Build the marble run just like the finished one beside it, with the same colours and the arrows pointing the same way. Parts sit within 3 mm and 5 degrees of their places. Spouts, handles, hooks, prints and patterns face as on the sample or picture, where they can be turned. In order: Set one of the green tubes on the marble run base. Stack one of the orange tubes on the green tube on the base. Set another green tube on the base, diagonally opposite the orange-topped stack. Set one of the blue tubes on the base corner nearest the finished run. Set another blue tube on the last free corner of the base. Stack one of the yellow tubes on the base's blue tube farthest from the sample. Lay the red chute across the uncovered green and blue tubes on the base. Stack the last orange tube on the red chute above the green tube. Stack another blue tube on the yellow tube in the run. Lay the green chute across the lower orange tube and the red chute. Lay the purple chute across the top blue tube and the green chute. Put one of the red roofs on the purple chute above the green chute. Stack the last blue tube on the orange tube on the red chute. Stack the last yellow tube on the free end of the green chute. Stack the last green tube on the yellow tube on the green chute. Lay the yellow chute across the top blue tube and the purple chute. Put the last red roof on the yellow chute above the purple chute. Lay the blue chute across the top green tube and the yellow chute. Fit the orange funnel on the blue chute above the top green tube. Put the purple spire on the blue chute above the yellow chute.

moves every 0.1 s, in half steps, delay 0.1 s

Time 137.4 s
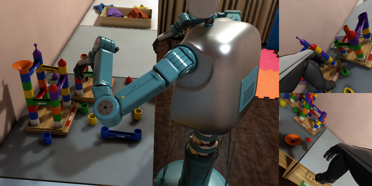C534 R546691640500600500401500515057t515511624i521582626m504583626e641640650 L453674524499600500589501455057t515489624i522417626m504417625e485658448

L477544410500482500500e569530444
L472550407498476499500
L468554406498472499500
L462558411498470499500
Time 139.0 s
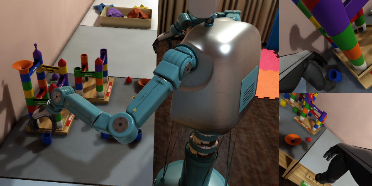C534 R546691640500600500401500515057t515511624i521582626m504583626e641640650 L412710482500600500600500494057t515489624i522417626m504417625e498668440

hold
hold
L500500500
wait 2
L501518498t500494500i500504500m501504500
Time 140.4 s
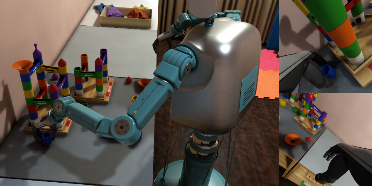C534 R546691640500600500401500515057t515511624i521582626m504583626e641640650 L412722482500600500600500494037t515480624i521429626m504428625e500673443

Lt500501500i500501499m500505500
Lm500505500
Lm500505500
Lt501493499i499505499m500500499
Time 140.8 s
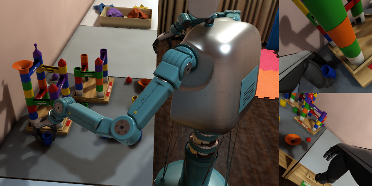C534 R546691640500600500401500515057t515511624i521582626m504583626e641640650 L412722482500600500600500494034t515481624i522431625m504433625e500673443

L500488500t501488498i499508499m500500499
L500466500t500491499i500506500
L509442502t500491499i500506499m500502499
L528428503t501490498i500508498m500503499
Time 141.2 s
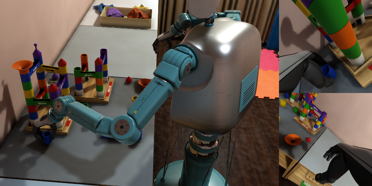C534 R546691640500600500401500515057t515511624i521582626m504583626e641640650 L412719482500600500600500494032t515479624i521432625m504433625e500672442

L553428510t501489498
L577440520t501488498i499509498
L592452531t501486497i499510497m500503499
L594460541t502485497i499511497m500504499
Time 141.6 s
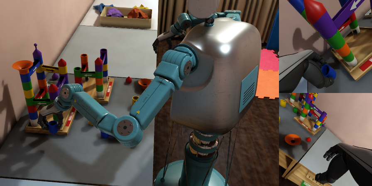C534 R546691640500600500401500515057t515511624i521582626m504583626e641640650 L423705484499600500600501494031t515479624i521432625m504433625e503668436

L589462552501502498500e512500491
L578460566t502485497
L562456577500506500500
L546452589500512500500
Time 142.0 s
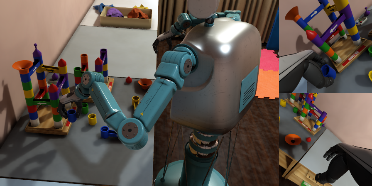C534 R546691640500600500401500515057t515511624i521582626m504583626e641640650 L441697494499600500600501493031t515479624i521432625m504434625e506668434

L529450594501518498500
L517450598501522498500
L507452600501524498500
L500454603500526500500
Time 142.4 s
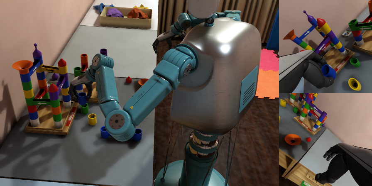C534 R546691640500600500401500515057t515511624i521582626m504583626e641640650 L448686514499600500598501482031t515479624i521432625m504434625e493667444

L495456604500528500500
L490458603500528500500
L486460605503528500500
L484464605503528500500
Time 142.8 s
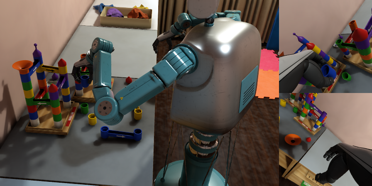C534 R546691640500600500401500515057t515511624i521582626m504583626e641640650 L448677535500600500593500463031t515479624i521432625m504434625e482667465

L482468607502526501500
L481472606502524501500
L481478606502524501500
L480484607502522501500
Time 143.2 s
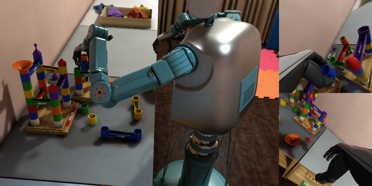C534 R546691640500600500401500515057t515511624i521582626m504583626e641640650 L444670558500600500584500446031t515479624i521432625m504434625e477663485

L478490609502520501500
L478494609502520501500
L480500607502520501500
L480506607502518501500
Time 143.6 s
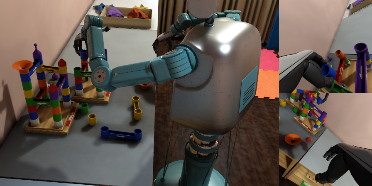C534 R546691640500600500401500515057t515511624i521582626m504583626e641640650 L440668581500600500575500433031t515479624i521432625m504434625e476656504

L481512598502514501500
L483516582502510501500
L487520560
L492520537
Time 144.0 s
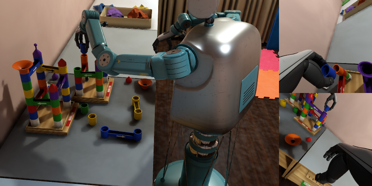C534 R546691640500600500401500515057t515511624i521582626m504583626e641640650 L436669601500600499567500425031t515479624i521432625m504434625e480647522

L494518518
L496512509503500500500
hold
hold
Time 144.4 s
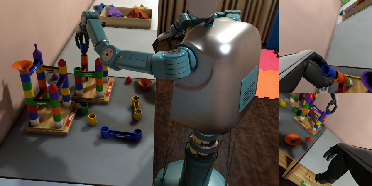C534 R546691640500600500401500515057t515511624i521582626m504583626e641640650 L435673607500600500566500425031t515479624i521432625m504434625e483645526

hold
hold
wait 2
L497506500502500497500
L496512499505500494500
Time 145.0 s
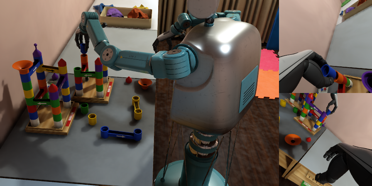C534 R546691640500600500401500515057t515511624i521582626m504583626e641640650 L435673607500600501566501425031t515479624i521432625m504434625e483645526

L496514499
L498516499501500496500
L500518500
L500518500
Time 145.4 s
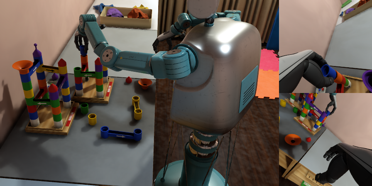C534 R546691640500600500401500515057t515511624i521582626m504583626e641640650 L434676607504600503566500425031t515479624i521432625m504434625e483646526

L500510500
L500504500t501485497i500512497m500502500
hold
hold
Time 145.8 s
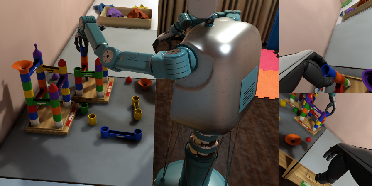C534 R546691640500600500401500515057t515511624i521582626m504583626e641640650 L434678607504600503566500425031t515479624i521432625m504434625e483647526

L500508500t502476494i499517494m501506498
L500514500t503468490i498522492m501509497
L501520498i498523492
L500524497t504467489i498524491m500510496
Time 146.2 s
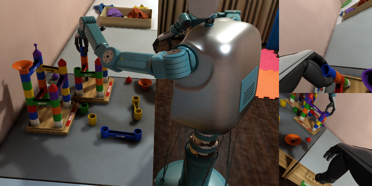C534 R546691640500600500401500515057t515511624i521582626m504583626e641640650 L434679607504600503566500425029t513478624i521433625m504434625e483647526

L501524496500500500500t505467489
L501526496m500509497
L499528494
Li501523492m501510496
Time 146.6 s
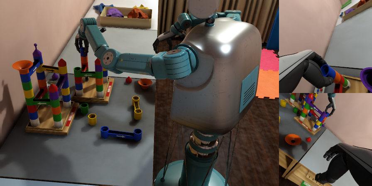C534 R546691640500600500401500515057t515511624i521582626m504583626e641640650 L435679607503600505566502425029t513478624i520433625m503434625e483649525

hold
hold
hold
L498514499t502483496i498512497m500505498
L500504500t499500500i499500500m499500500
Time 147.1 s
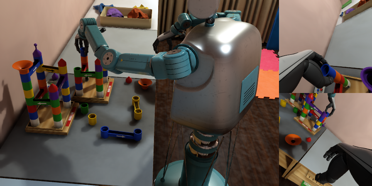C534 R546691640500600500401500515057t515511624i521582626m504583626e641640650 L434679607503600505566502425029t514478624i523433625m504435624e483649525

L500502500t500501500i500499500m500499500
Lt500501500i500498500m500498500
Lt500501500i500498500m501498500
Lt500502500i500498500m500497500
Lt501508500i500491500m500489500
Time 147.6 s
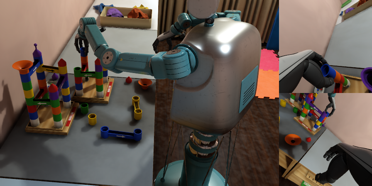C534 R546691640500600500401500515057t515511624i521582626m504583626e641640650 L434679607504600503566500425034t514480624i522430625m503433625e483648526

L500496500t501510500i499488500m500485500
L500476500t501507500
L500456497
L500442477
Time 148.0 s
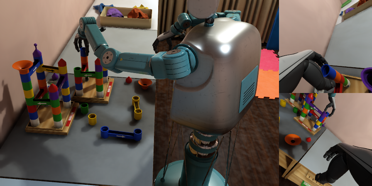C534 R546691640500600500401500515057t515511624i521582626m504583626e641640650 L434678607504600503566500425055t515489624i522419625m503419625e483648526

L497442450
L496462422
L499486402
L500502393e475540404
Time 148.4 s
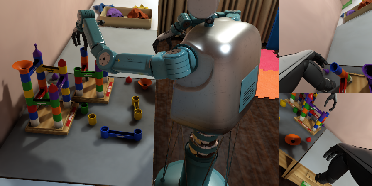C534 R546691640500600500401500515057t515511624i521582626m504583626e641640650 L434667597503600504566501425057t515489624i521417625m504417625e479648518

L503510390498498499500
L507516390498494499500
L513524392497492500500
L521532398497492500500
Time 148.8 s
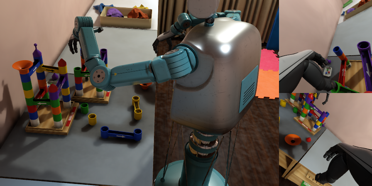C534 R546691640500600500401500515057t515511624i521582626m504583626e641640650 L435668575503600504568501426057t515489624i521417625m504417625e475657498

L529538402497492500500
L534548408497490500500
L536556412498490499500
L538562416498488499500
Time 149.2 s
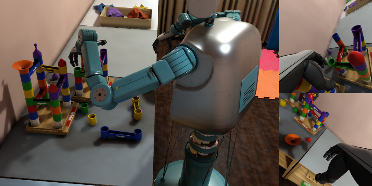C534 R546691640500600500401500515057t515511624i521582626m504583626e641640650 L440676554501600502572501431057t515489624i521417625m504417625e478665477

L537566420497488500500
L536568422497486500500
L533568422497486500500
L533570422497488500500
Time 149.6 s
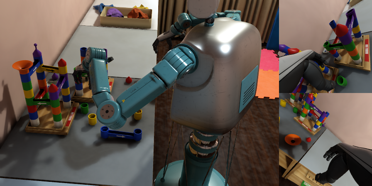C534 R546691640500600500401500515057t515511624i521582626m504583626e641640650 L448689537501600501578500438057t515489624i521417625m504417625e487669457

L532572427497490500500
L527564440498492499500
L520554453
L514542468
